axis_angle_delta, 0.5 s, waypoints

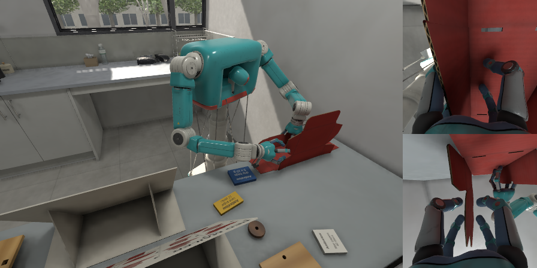R 472 -93 106, 41 88 -24, -51 44 74, 39, tips 0 -26 123, 25 0 123, 0 26 123, -24 0 123. L 421 132 15, -2 2 -100, 92 39 -1, 51, tips 0 39 123, 24 0 120, 0 -25 121, -34 0 122. Base. Camera 687 -786 630, -61 56 -57, 68 74 0

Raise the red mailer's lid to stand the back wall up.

right position: -2.0 -3.8 -0.9; rotation: -0.63 0.67 -0.39 16.9; gripper: 4.9; thumb: 0.0 -0.6 0.0; index: 0.7 0.0 0.0; middle: 0.0 0.6 0.0; ring: -0.8 0.0 0.0
left position: 0.0 0.2 -0.6; rotation: 0.40 0.91 0.02 11.3; gripper: 10.5; thumb: 0.0 2.4 -0.1; index: 3.5 0.0 0.3; middle: 0.0 -3.1 0.3; ring: -3.3 0.0 0.0
base: 0.0 0.0 0.0
